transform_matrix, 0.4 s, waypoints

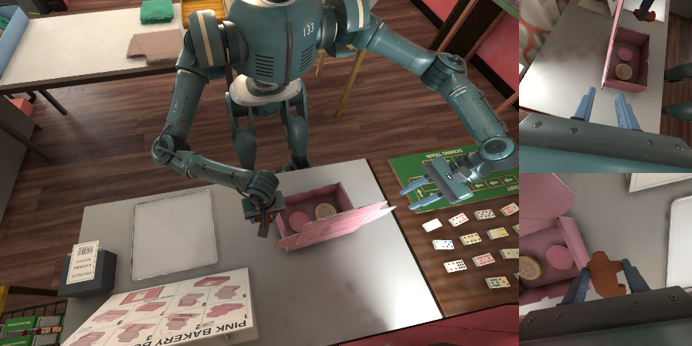R 490 -167 120, 1 0 -100, -4 -100 0, 55. L 577 221 220, 2 -65 -76, -100 -2 -1, 35. Base. Camera 729 -234 831, -48 12 -87, 26 97 -1
right matrix: 0.999 -0.037 0.007 0.490 -0.037 -0.999 0.000 -0.167 0.007 0.000 -1.000 0.120; gripper: 0.055
left matrix: 0.010 -1.000 0.019 0.577 -0.764 -0.020 -0.645 0.221 0.645 -0.007 -0.764 0.220; gripper: 0.035
base: 0.000 0.000 0.000

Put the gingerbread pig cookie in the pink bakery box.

right matrix: 1.000 0.029 0.004 0.516 0.029 -1.000 0.006 -0.041 0.004 -0.006 -1.000 0.113; gripper: 0.053
left matrix: 0.010 -1.000 0.018 0.577 -0.763 -0.020 -0.646 0.221 0.646 -0.007 -0.763 0.220
